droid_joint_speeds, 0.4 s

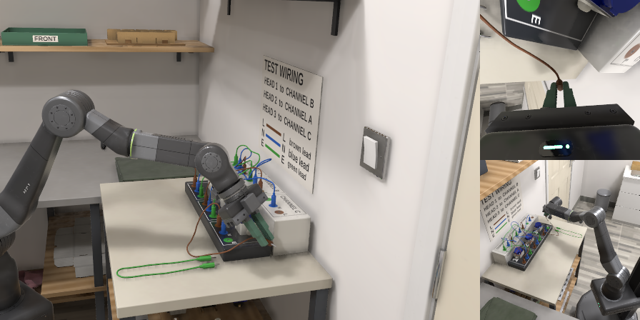R joints 53 42 55 -11 47 52, 422 -646 84, 24 -55 -80, 93 -9 35, 12. Torso joints 258. Base. Camera -481 -1269 636, 75 59 -31, 63 -78 4

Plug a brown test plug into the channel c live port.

[0.06, -0.10, -0.26, 0.82, 0.21, 1.30, 1.00, 0.000, 0.000, 0.000, 0.000]
